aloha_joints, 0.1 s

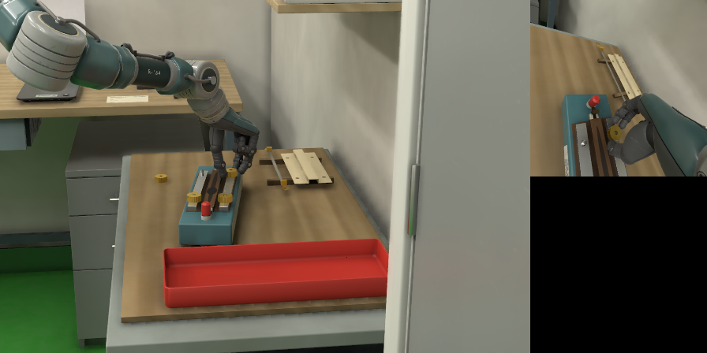R joints 54 56 -80 101 60 -38 9, 528 -154 81, 0 -1 -100, 76 65 0, 27, tips 14 25 124, 24 68 125, 5 67 125, -10 42 57, -22 41 52. Torso joints 791. Base. Camera 414 -1785 623, 10 94 -32, 99 -11 0
[0.941, 0.976, -1.393, 1.755, 1.045, -0.660, 0.162, 0.28, 0.014, 0.025, 0.124, 0.024, 0.068, 0.125, 0.005, 0.067, 0.125, -0.010, 0.042, 0.057, -0.022, 0.041, 0.052, 0.791, 0.000, 0.000, 0.000]

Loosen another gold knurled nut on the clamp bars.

[0.740, 0.926, -1.166, 1.839, 0.660, -0.875, 0.639, 0.24, 0.015, 0.029, 0.124, 0.024, 0.065, 0.125, 0.006, 0.064, 0.125, -0.010, 0.040, 0.066, -0.021, 0.039, 0.060, 0.791, 0.000, 0.000, 0.000]
